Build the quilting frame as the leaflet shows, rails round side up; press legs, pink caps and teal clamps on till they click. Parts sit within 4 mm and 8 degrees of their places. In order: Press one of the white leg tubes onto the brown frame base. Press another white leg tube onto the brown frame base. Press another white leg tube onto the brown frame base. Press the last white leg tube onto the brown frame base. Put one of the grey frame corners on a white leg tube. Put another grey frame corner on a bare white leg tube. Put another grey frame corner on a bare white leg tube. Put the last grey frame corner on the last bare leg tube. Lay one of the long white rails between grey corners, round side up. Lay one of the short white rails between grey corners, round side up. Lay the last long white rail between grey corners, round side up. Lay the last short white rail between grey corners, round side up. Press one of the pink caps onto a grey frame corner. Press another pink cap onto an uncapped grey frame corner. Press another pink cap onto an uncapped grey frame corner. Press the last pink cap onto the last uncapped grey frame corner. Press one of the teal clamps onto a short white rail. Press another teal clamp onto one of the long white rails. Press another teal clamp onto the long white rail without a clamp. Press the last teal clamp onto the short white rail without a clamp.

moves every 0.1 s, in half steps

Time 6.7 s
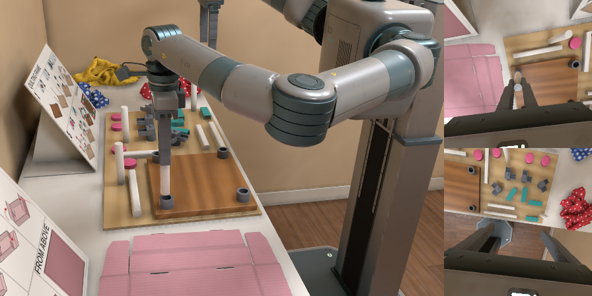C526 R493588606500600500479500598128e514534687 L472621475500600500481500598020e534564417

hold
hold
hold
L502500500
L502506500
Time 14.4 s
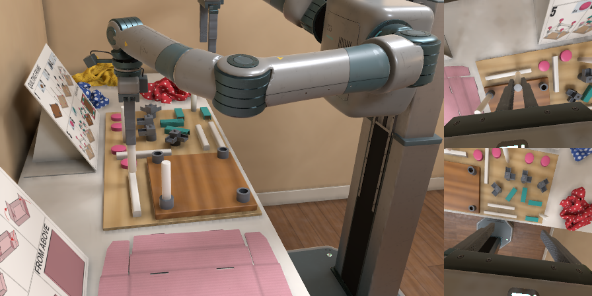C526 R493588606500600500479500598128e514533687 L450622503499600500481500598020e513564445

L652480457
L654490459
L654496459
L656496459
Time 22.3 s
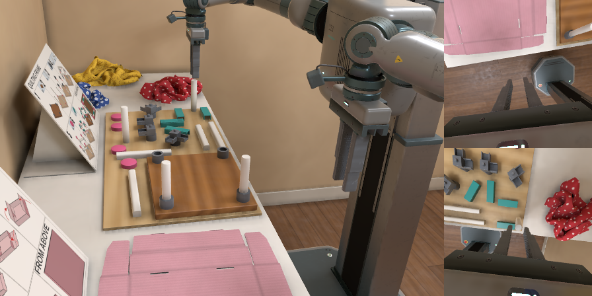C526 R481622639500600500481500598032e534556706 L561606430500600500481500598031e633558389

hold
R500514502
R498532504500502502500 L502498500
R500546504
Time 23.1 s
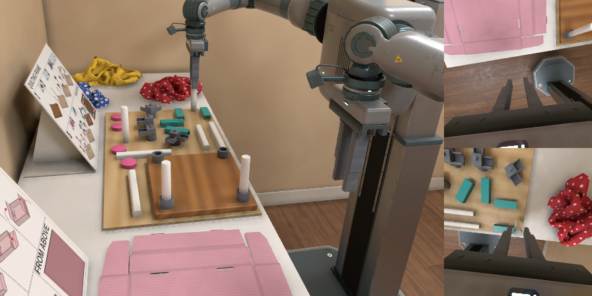C526 R481633639500600500482500598032e534558706 L560606430500600500481500598031e633558389

R502516500
R500508500
hold
R502500500
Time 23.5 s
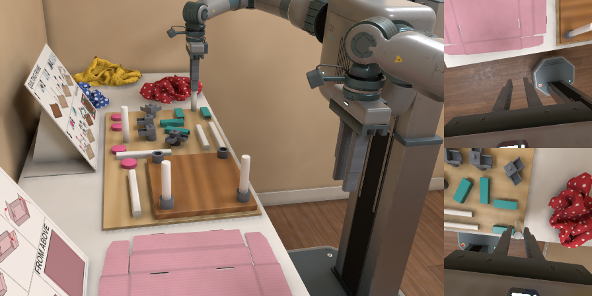C526 R481635639499600500482500598032e534559706 L560606429500600500481500598031e633558389

R502498500500500500468
hold
hold
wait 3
R505474494
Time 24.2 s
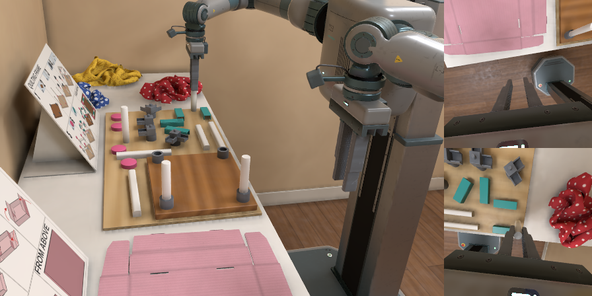C526 R481635639499600500482500598020e534559706 L560606429500600500481500598031e633558389

R508450483
R516434443e464472478
R527438400e432458456
R535454367
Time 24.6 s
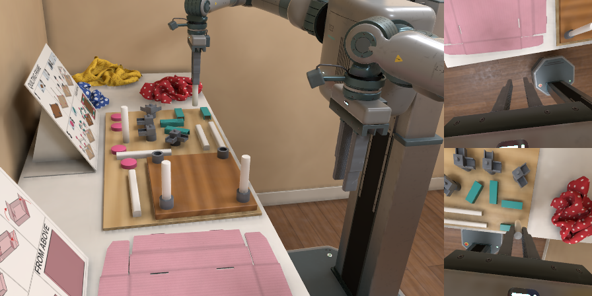C526 R483626631499600500482500598020e529555703 L561606430500600500481500598031e633558389

R541470352
R543482346
R546488344
R544490344e385466378
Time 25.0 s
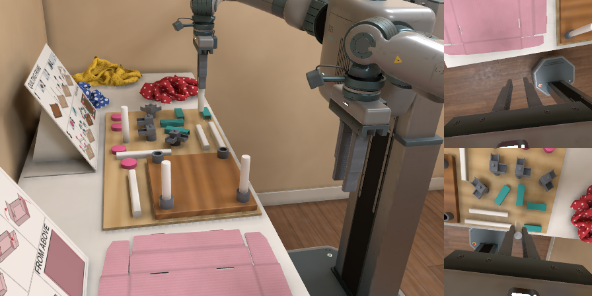C526 R489622606499600501482499598020e510549688 L560606429500600500481500598031e632559389

R544492344e389466363
R544492344e396468352
R544492344e405476340
R544492344e418476336
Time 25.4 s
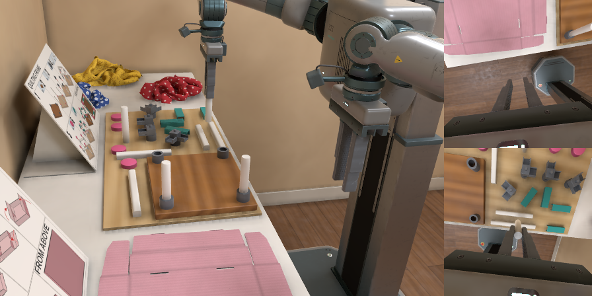C526 R496621580499600501482499598020e492543663 L560606429500600500481500598031e633558389

R541494346e430480331
R540494354e446480337
R537496365
R533500385
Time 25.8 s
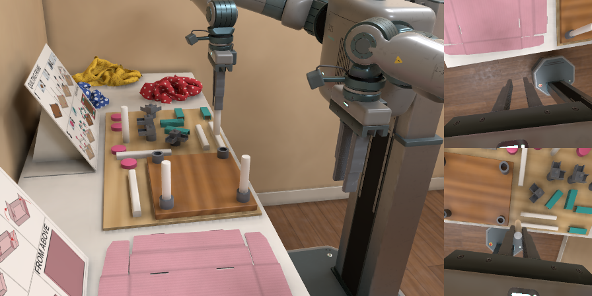C526 R502620555499600501482499598020e482539635 L561606429500600500481500598031e633559389

R526506408
R519510438
R512510463
R506508485
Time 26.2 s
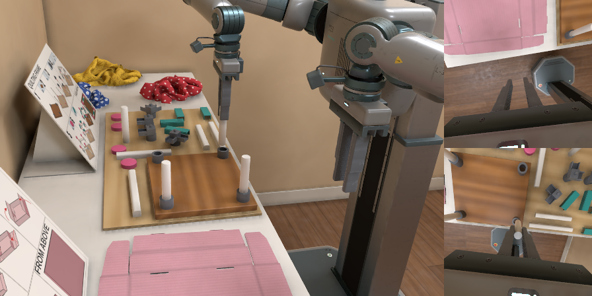C526 R506622541499600500482499598020e479540621 L561606429500600500481500598031e632559389

hold
R502500500
hold
hold
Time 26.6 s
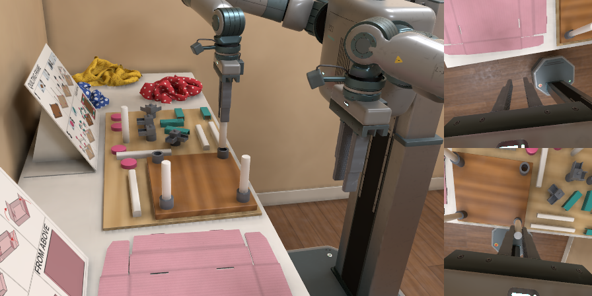C526 R506622541500600500482500598020e479541620 L561606429500600500481500598031e632559389

R504500502
R506504503
R508508503
R506512503
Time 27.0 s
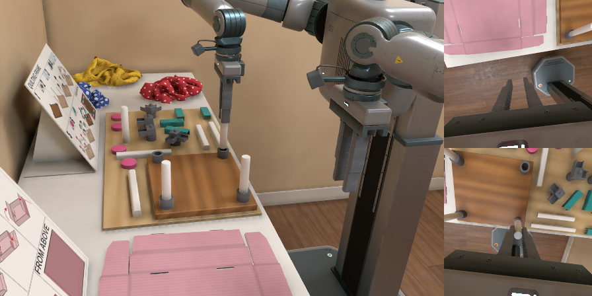C526 R507623541500600500482500598020e479541619 L561606429500600500481500598031e633559389

R504514502
R502514502
R502512502
R502512502
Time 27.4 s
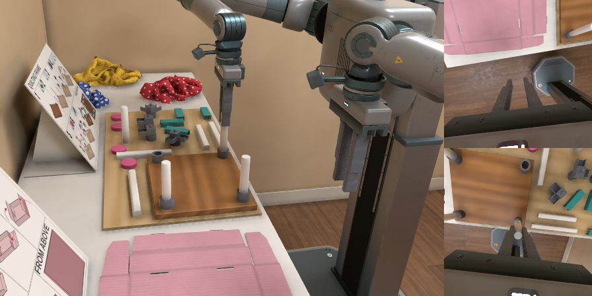C526 R507626541499600500482500598020e478543619 L561606429500600500481500598031e632559389

R502514502
R502514502
R502514502
R502512502
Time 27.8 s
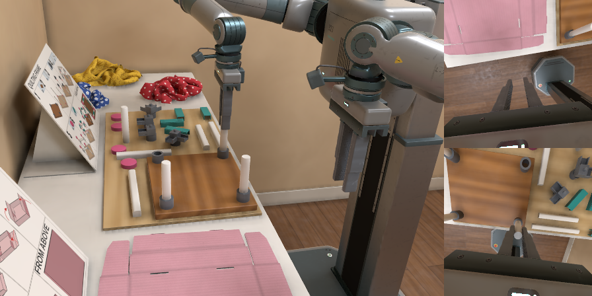C526 R507628541499600500482500598020e478545619 L561606429500600500481500598031e632559389

R502512502e498506500
R502512502e498506500
R502514502e498508498
R502514502e498510498
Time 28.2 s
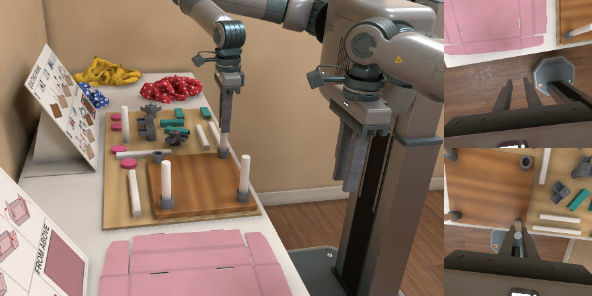C526 R507630541499600500482500598020e478546618 L561606429500600500481500598031e633558389

R502514502
R502520502
hold
R502498500
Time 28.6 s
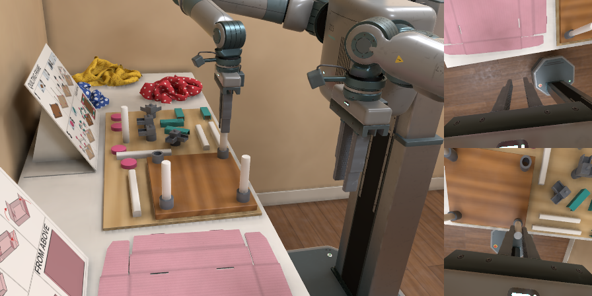C526 R507630541499600500482500598020e478546618 L561606429500600500481500598031e632558389

hold
hold
hold
hold
hold
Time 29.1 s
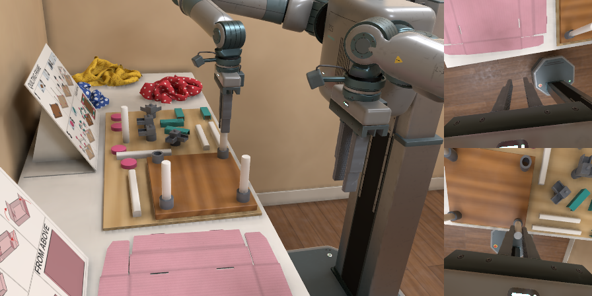C526 R507630541499600500482500598020e478546618 L561606429500600500481500598031e633558389

R502498500500500500511
hold
R502498502
hold
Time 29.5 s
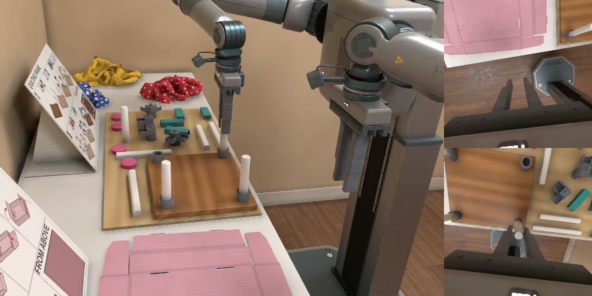C526 R507630540499600500482500598031e478546618 L561606429500600500481500598031e633558389

hold
hold
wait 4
R502498504
hold
